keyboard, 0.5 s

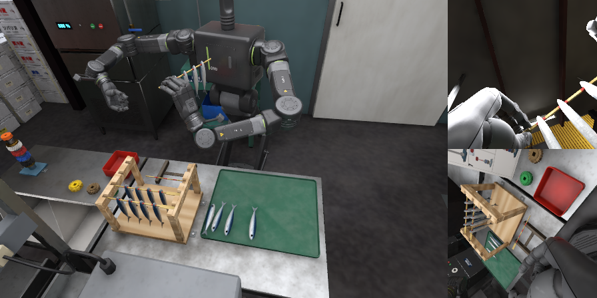R -451 566 924, 89 -5 -46, -14 92 -36, 16, tips 15 25 124, 15 69 126, 6 43 74, -10 40 66, -21 39 59. L -209 417 788, -72 -19 67, -21 98 5, 0, tips 15 -39 124, 21 -53 125, 4 -52 124, -12 -50 121, -27 -51 109. Base. Camera 876, -4 68 73, 100 7 0

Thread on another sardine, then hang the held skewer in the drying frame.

L> a6 f21 s25 k2 q20 l3 middle 0 1 -1
